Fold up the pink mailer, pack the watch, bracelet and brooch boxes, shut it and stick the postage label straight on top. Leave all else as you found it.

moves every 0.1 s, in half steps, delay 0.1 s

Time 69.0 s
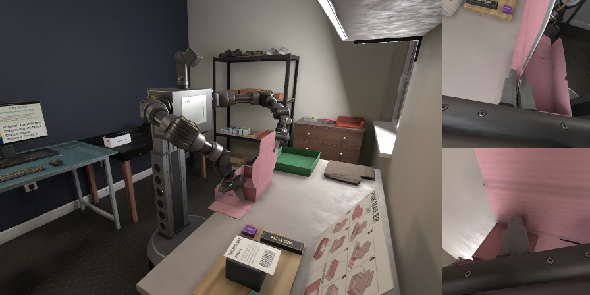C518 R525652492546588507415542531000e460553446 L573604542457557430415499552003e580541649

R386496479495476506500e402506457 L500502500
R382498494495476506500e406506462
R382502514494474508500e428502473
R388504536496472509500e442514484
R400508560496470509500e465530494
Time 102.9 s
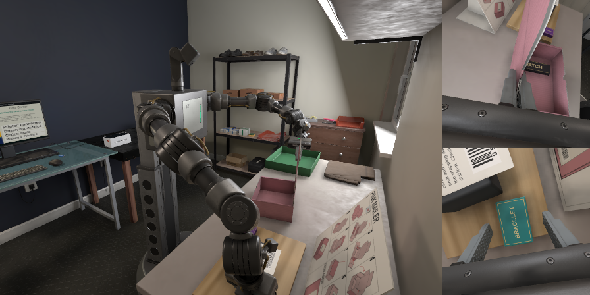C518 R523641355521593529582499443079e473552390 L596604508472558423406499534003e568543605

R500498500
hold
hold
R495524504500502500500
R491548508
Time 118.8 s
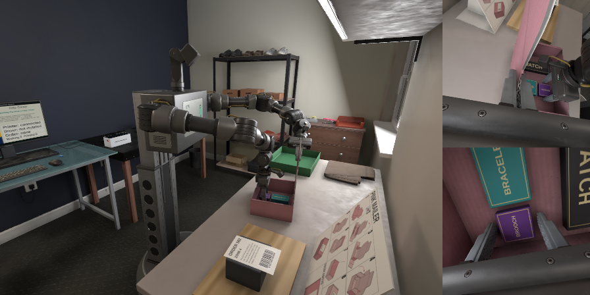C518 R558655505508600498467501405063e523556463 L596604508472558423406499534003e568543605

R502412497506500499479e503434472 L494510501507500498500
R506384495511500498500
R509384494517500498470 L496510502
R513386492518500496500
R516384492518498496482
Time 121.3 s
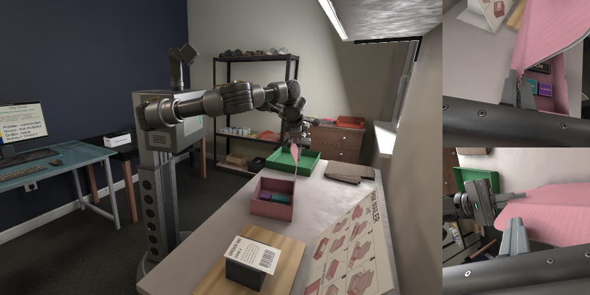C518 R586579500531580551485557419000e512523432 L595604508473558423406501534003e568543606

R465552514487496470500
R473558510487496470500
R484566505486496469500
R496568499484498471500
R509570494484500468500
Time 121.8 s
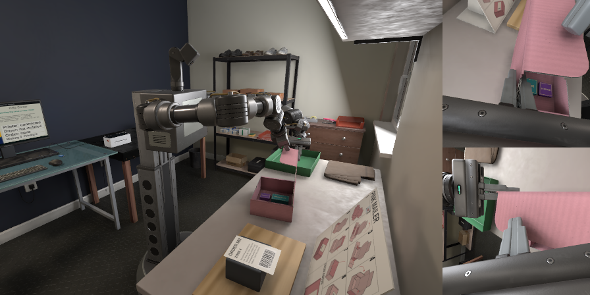C518 R581591502551575543502549413000e509532423 L596604508473559424406501534003e568542606

R519564492486502469500
R516544492488502479500
R508524496
hold
hold
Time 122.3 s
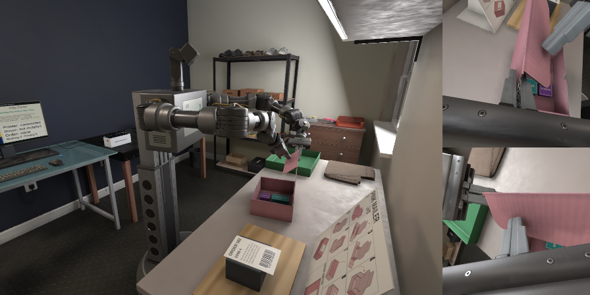C518 R583598501563568537508542409000e509539423 L596604508473559424406500534003e568542606

R491494496495488514500
R482476491490476523500
R479456484489468524500
R484444478488466519500
R496436472488462513500
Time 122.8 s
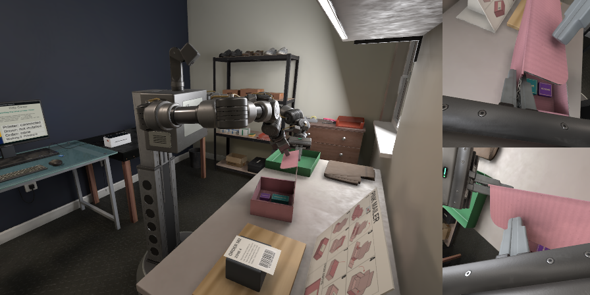C518 R580592500548577542518538409000e509532423 L596604508473559424406500534003e568542605

R505434466488460509510 L499508502503500502500
R497450450490460503508e480446493 L499506502
R483466430488460496511 L499504502500500503500
R469480414489462492500
R463484410487462490511 L497502500499500502500
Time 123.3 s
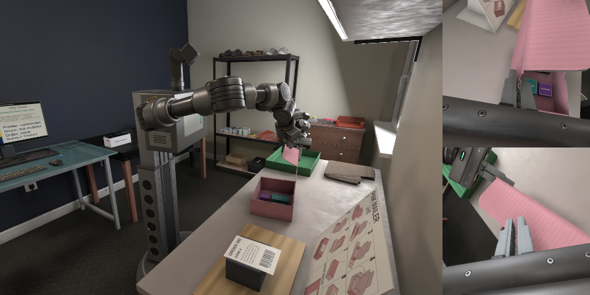C518 R577580485530583547550529418011e503517420 L596604508472559424406500534003e568542605

R463490410487462490500 L497500500498500503500
R465492409486462489507 L499498502498500503525
R473500410486462489500
R479512407486462489507
R489526404487462488500
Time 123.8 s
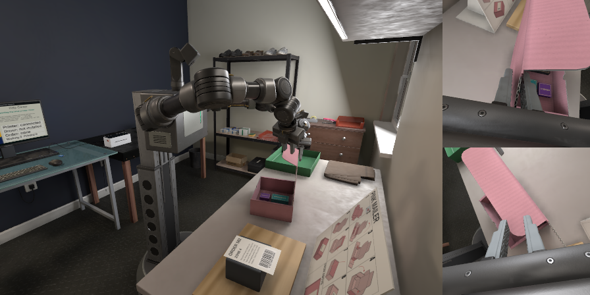C518 R570579463523586546575514436031e493512411 L596604508472558423406499534028e568543606

R497536400488462486508
R503544400490462487500
R505550406490464487500 L500502500
R505570434492474491500 L505510514511500496500
R507588468495486494492 L510520527523500492500
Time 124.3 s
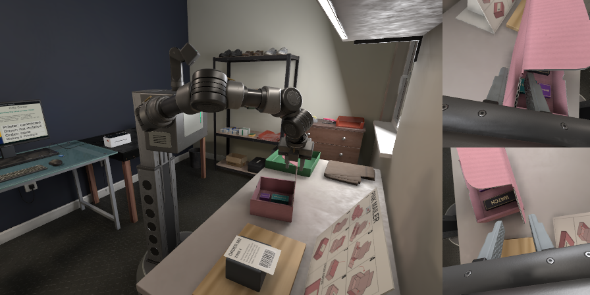C518 R570590441518587545592501460039e493516408 L596605509472559424406499534028e568542606

R508594503497494498500 L511524536531500488500
R514586525498498499485 L512528537534500488497
R516580539 L513526540534500488500
R516574539 L514526541534500488500
R510548527 L514526541532502487500
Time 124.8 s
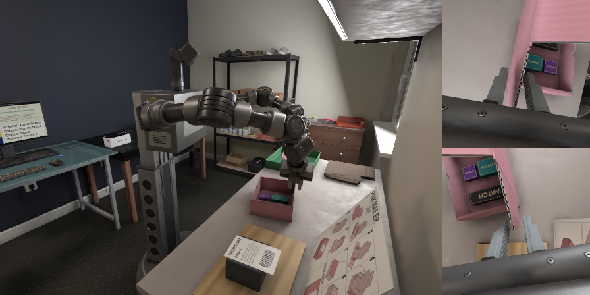C518 R573611446518588544593500463024e499528411 L599611518479580443406499533025e568533600

L512522534531502488500
L508514523520500493500
L503504510510500497500
hold
R502500501500500500476 L500500500500500500475
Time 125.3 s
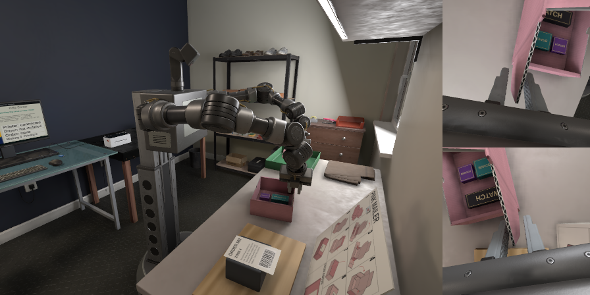C518 R574614447518588544593500463024e500530411 L601614523483588456406499534025e567529595

hold
hold
hold
hold
hold
R495496504498516499500 L492494501502486501500
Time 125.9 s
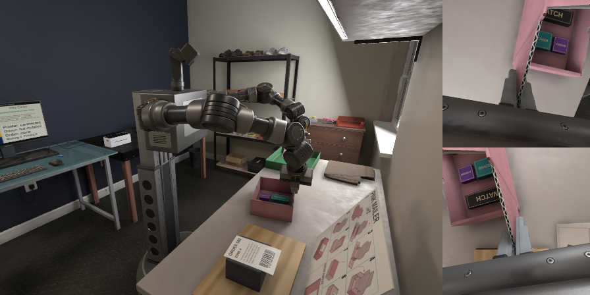C518 R574614447518588544593500463002e500530412 L601614523483588456406499534003e567529596

R491490506500530500500 L488490503502470501500
R491488506501538498500 L486488502500460500500
R496490505501540498500 L491490498500460500500
R504496505501540498500 L498496493499460502500
R508500503500540500500e488500489 L503500490500458503500
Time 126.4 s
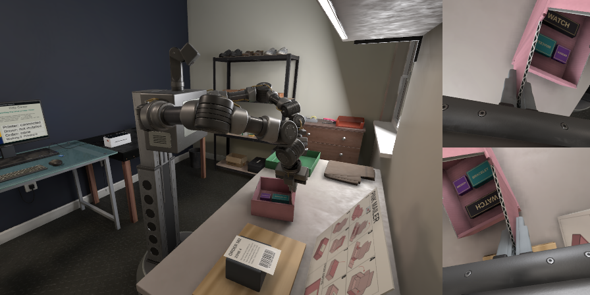C518 R572612448527588539582500443002e495530406 L599613523495588454401500511002e567528603

R512500504500540500500e497498498 L504500488500458503500
R512498504501540498500 L505498486499458502500
R511498506501540498500 L504498488500460500500
R512498507501540498500 L505500486500460500500
R514500508501540498500 L505502484499460502500
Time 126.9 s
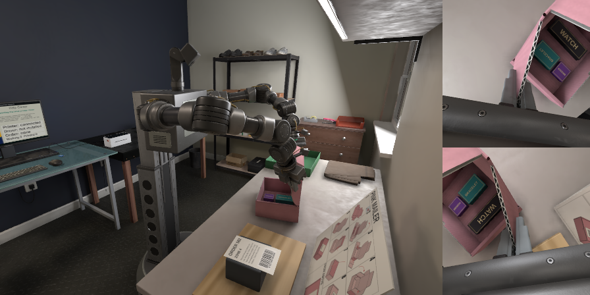C518 R575612448540588527555500416002e494531405 L601612521512588455404500473002e567530605

R516500509500540497500 L506502482499460502500e501498478
R516500509500540497500 L506500482498460499500
R516498509500540497500 L504500481498460499500
R516500509501540496500 L504500481498460499500
R517500510501540496500 L506502479498460499500
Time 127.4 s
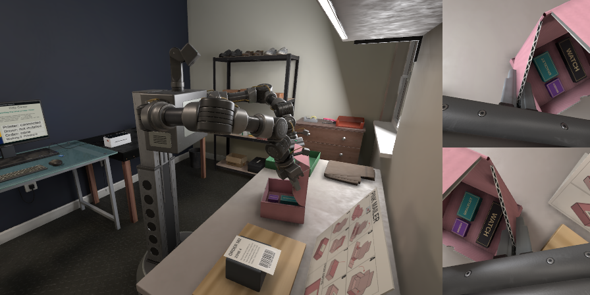C518 R578612450547587511523500403002e498532409 L602613517528588461419500442002e567530599

R520502510501538496500 L508502479498460499500
R520502510501538496500 L510502477497460498500
R520502510500538493500 L508502476497460498500
R520500510500540493500 L505502476495460496500
R519502512500538490500 L504504478495462494500
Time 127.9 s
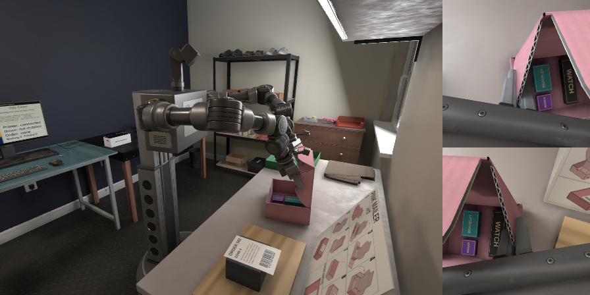C518 R582613452551586496493499400002e504533416 L604613512541587471440501420002e567531590

R516504512501538488500e530502543 L503506480493464492500
R513508512501536486500e529506542 L503508480492464491500
R510508513500534483500e527516538 L502508481491464488500
R500516513496526475500e518524526 L494516488489472482500
R490522513492516467500e512532514 L484524495486482472500
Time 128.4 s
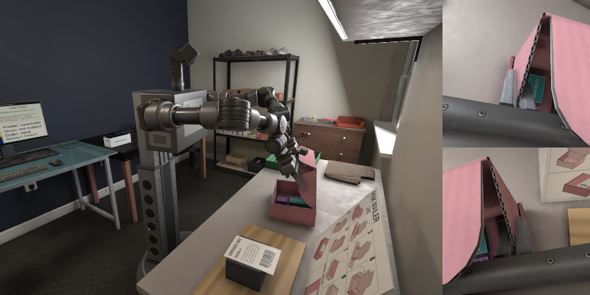C518 R586614454555580477459502409002e512535427 L605614507557581483472499404002e566534575

R483528512489508462500 L479528502485492466500
R482528511489504462500 L476530505485496464500
R482530511488502463500 L476532505485498466500
R480532510488500463500 L478534506486500465500e494550478
R482534507485496464500 L481536506489504464500e491554478
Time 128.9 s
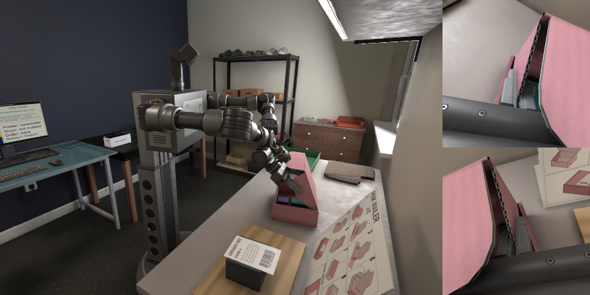C518 R582620456573560467454507411002e513544429 L601620508576561479478494403002e565543573

R484534505482492464500 L481536508490508463500e488552479
R485534504480490467500 L483536510493510462500e490552480
R483530502478490469500 L483534510495512464500
R489520502486492479500 L488524506498508476500
hold
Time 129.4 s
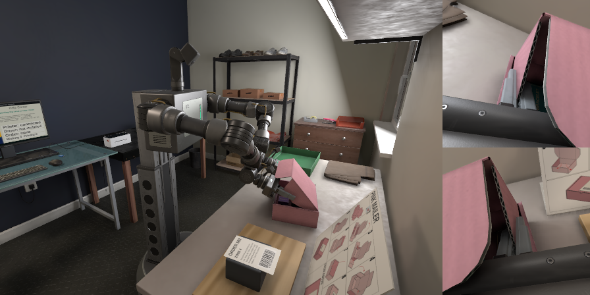C518 R578628457589529465461506408002e515556436 L597628510591530470470496405002e563557567

L496504499500502500500
hold
hold
L497504500499502502518
hold
hold
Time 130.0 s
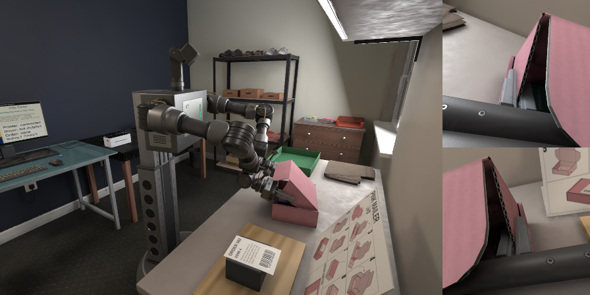C518 R578629457590527465462505408002e516556437 L597629511591528470470496405002e563557567

hold
hold
hold
L482502504504500505500
L452502514508502513500
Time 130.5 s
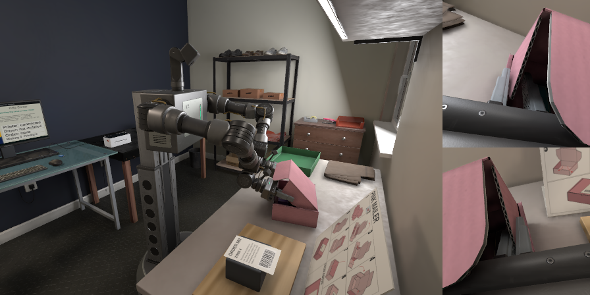C518 R578629457590528465463505407002e516555437 L597629510591529469469495405020e563556566

L430502523510502517500
L425498527510502517500e481650633
L444496535507500520500e468636633
L480492547498500526500e479562614
L509492554489498534500e500498597
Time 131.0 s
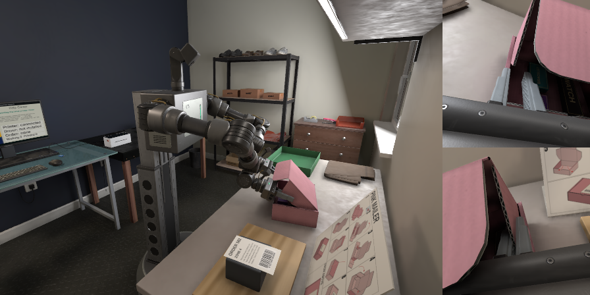C518 R578629457590528466463505407002e516555437 L583630515585543471469498405020e560582591

L522492554485496536500e510466587
L521492548486492539505e509464564
L516488535487488538500e513460522
L513482520489480534511e524446481
L510478507493474532500e535416456
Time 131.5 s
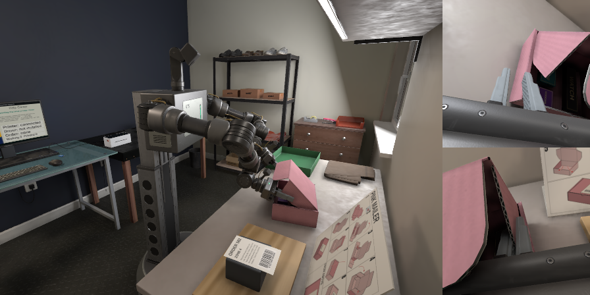C518 R578629458590528466463505407002e516555437 L587627528569565469479477405031e562575607

L507474500494472531507e534396451
L507474498494470531500e526398455
L506474499494470531507e518410466
L505474496494472531500e512416474
L504474495494472531507e508420479
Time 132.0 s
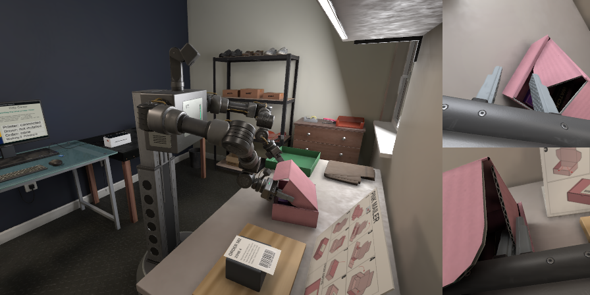C518 R578629457590528465463505407002e516555437 L588621528556580480509470405045e568552598

L502474494493472532500e503422482
L502472494493472532506e500424487
L504472495493472532500e498432486
L504472495494472531507e496436489
L502472494494472531500e494438485
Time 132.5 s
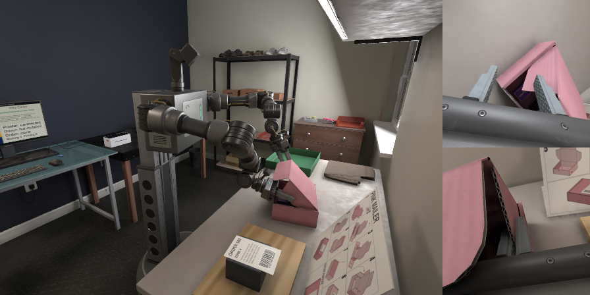C518 R578629457590528465463505407002e516555437 L589615527537592486539471412065e568535594

L502472494493472530507e492444487
L502470494493472530500e494464491
L502472494493472532506e494470491
L503472492493472532500e492466487
L501474488493472530500e494472485
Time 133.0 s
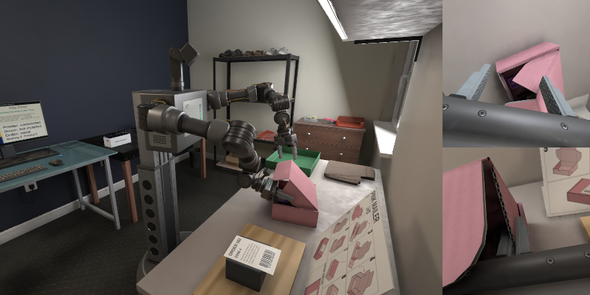C518 R578629457590528465463505407002e516555437 L590609526518598487563479425078e567526592

L496482479493472530500
L490490470494472531500
L485500464494472531500
L484500458493472530503
L484502458493472530500e498516466
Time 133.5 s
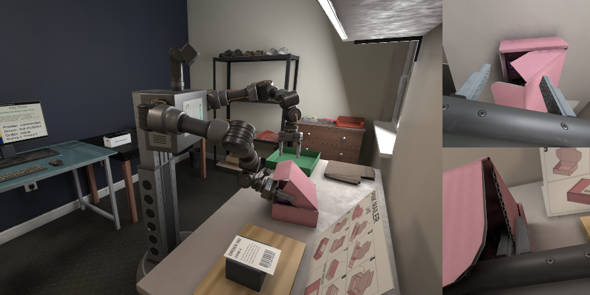C518 R578629457590528465463505407002e516555437 L589605520495599483582495443078e566524586

L485502456493472530500e496510465
L484502455493472530500
L480502443494474528500
L473504420497482518500
L467512408498492509500
